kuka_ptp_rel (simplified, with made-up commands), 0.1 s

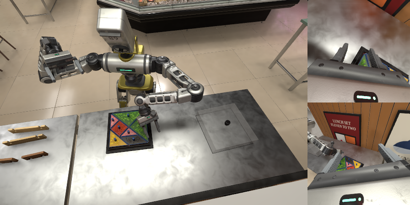R joints 74 64 -5 130 -80 79 16, 341 -193 1307, 72 64 -26, 69 -69 20, 110. L joints 98 42 -100 128 -125 102 116, 442 197 977, 56 36 -75, 54 -84 0, 62. Torso joints 388. Base. Camera 800 246 1782, -58 -6 -81, -9 100 -1

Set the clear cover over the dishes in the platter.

R: PTP_REL {A1 0.13, A2 -0.03, A3 -0.07, A4 -0.04, A5 0.01, A6 0.04, A7 0.02}
L: PTP_REL {A1 1.12, A2 4.44, A3 -0.93, A4 1.22, A5 0.15, A6 -0.82, A7 -0.88}
